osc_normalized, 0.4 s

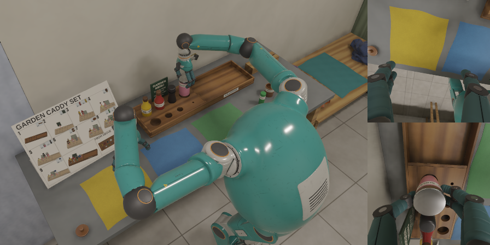R 578 -113 943, 0 0 -100, -100 5 0, 45, tips 0 -31 145, 12 31 146, -12 31 146. L 341 393 1024, 1 0 -100, 0 -100 0, 126, tips 0 75 145, 12 -74 147, -12 -74 147. Base. Camera -344 790 2074, 48 -47 -74, -70 -71 0

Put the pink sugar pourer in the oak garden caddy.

[-0.003, 0.004, -0.056, 0.000, 0.000, 0.000, 0.52, 0.000, 0.000, 0.000, 0.000, 0.000, 0.000, 0.000, 0.000, 0.000, 0.000, 0.000, 0.000, 0.000, 0.000, 0.000, -1.00, 0.000, 0.000, 0.000, 0.000, 0.000, 0.000, 0.000, 0.000, 0.000, 0.000, 0.000, 0.000]
